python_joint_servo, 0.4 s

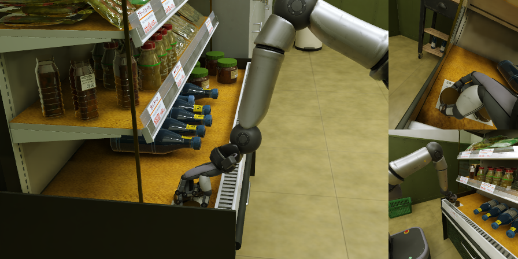R joints 123 9 17 111 10 30 8, 527 -37 564, 11 43 -90, 97 -26 0, 24, tips 12 14 104, 12 63 105, 5 38 53, -8 37 47. Torso joints 481. Camera 358 817 1169, 16 -89 -43, -99 -17 -2
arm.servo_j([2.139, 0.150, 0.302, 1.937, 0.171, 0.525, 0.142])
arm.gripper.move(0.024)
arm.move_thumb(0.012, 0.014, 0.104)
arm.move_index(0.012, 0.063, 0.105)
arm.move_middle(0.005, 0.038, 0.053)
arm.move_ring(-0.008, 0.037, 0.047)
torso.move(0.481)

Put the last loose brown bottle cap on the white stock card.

arm.servo_j([2.151, 0.151, 0.300, 1.943, 0.175, 0.520, 0.141])
arm.gripper.move(0.030)
arm.move_thumb(0.012, 0.009, 0.104)
arm.move_index(0.012, 0.068, 0.106)
arm.move_middle(0.005, 0.038, 0.054)
